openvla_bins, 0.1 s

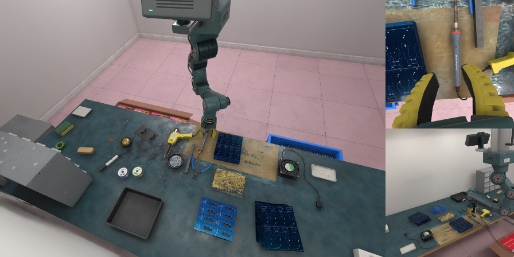R 84 40 1026, -1 65 76, -99 -10 8, 43. Base. Camera 913, -6 -62 -78

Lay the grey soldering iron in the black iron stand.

124 129 127 131 137 135 117 128 128 128
